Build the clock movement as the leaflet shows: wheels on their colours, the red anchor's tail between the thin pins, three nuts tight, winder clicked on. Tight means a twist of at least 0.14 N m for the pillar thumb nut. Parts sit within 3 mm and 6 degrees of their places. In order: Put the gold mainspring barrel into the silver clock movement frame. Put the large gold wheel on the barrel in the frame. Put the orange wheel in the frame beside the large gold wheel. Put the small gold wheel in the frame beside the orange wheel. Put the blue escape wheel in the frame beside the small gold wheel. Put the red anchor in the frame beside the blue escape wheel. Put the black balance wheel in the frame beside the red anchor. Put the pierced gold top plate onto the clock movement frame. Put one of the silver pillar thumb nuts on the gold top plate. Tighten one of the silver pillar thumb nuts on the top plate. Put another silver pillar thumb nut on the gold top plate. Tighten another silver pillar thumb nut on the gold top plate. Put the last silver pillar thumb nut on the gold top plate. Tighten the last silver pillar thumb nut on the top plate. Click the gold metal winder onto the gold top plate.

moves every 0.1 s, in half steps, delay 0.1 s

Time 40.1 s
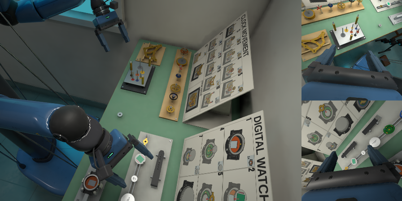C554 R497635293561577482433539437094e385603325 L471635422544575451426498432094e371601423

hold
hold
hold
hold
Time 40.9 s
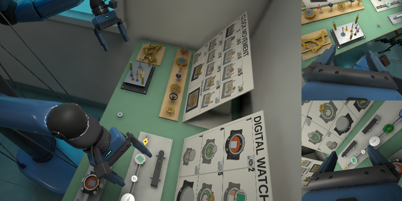C554 R497635293562577482433539437094e385603325 L471635422544575451426498432094e371601423

L507462501508510493460
L523462500527532478460
L539470502548554464460
L548482504558566459500
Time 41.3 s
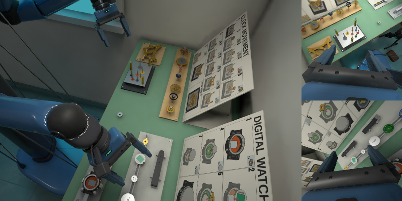C554 R497635293561577482433539437094e385603325 L477627423545578458413529460074e375602425

L552496505559570460460
L552504505561572461465
L552504505561574464500
L553504504562574467500
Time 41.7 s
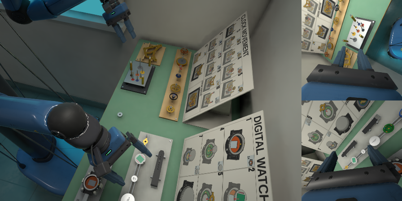C554 R497635293561577482433539437094e385603325 L487627424547582468419555521032e384603429

L553504504562574470500
L552502505562574473500
L552502505564576474500
L552504505566576478500
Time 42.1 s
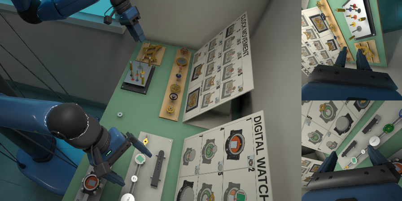C554 R497635293561577482433539437094e385603325 L499628425550584480461543582032e394603430

L552504505566576481500
L552502505566576484500
L550502504565576488500
L550502504567576492500
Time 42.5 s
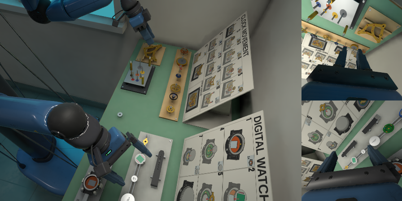C554 R497635293561577482433539437094e385603325 L510629426553585493519496598032e403603430

L552502505569576493500
L552502505569576496500
L550502504568576500500
L552500505569574503500
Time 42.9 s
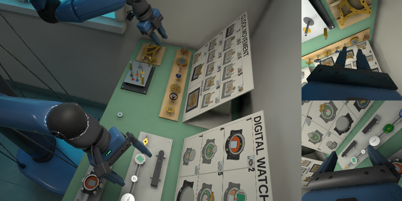C554 R497635293561577482433539437094e385603325 L522630427554584506566453558032e413600428

L552500505569574506500
L550500504569574509500
L550500504570574512500
L550502504570572514500
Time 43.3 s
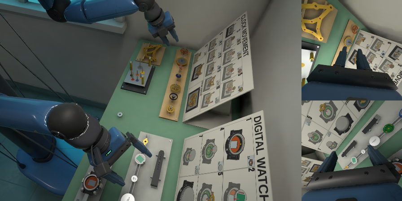C554 R497635293561577482433539437094e385603325 L534630428556581519583446485032e423597426

L548504504570570517500
L543512503569570519500
L538520504565564521500
L525532504552550518500
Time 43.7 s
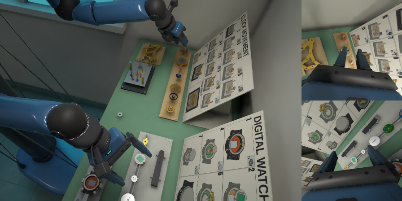C554 R497635293561577482433539437094e385603325 L543633429557576531564483425032e431593423

L516542502536534513500
L507538501518518506500
L502524501
L497514500
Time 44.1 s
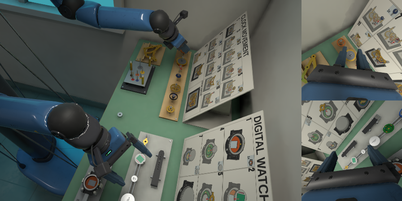C554 R497635293561577482433539437094e385603325 L546641429558574534551500414032e433592422

L497508500
hold
hold
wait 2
L504514501500500500486
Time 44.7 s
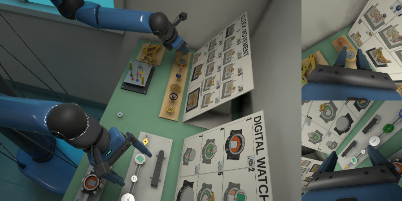C554 R497635293561577482433539437094e385603325 L546642429558574534551500414032e433592422

L510528503
L510538503
L509542502
L506536499
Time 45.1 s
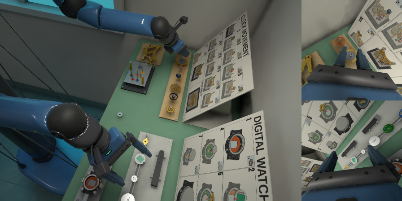C554 R497635293561577482433539437094e385603325 L548648430557574534551500414026e437590422

L500522500
L498510499
hold
hold
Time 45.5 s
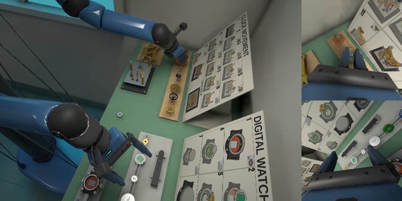C554 R497635293561577482433539437094e385603325 L548653430558574534551500414018e438589422

L500500500500500500482
hold
hold
hold
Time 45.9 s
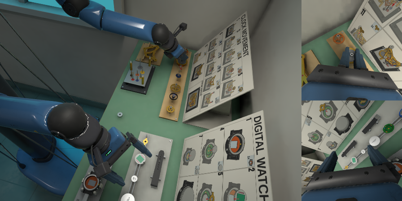C554 R497635293561577482433539437094e385603325 L548653430557574534551500414018e438589422

hold
hold
hold
hold
L500480500
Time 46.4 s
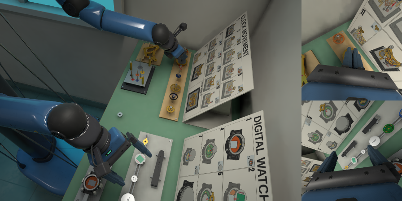C554 R497635293561577482433539437094e385603325 L548653430558574534551500414007e438589422

L500458500
L496430499
L487408497
L464410487
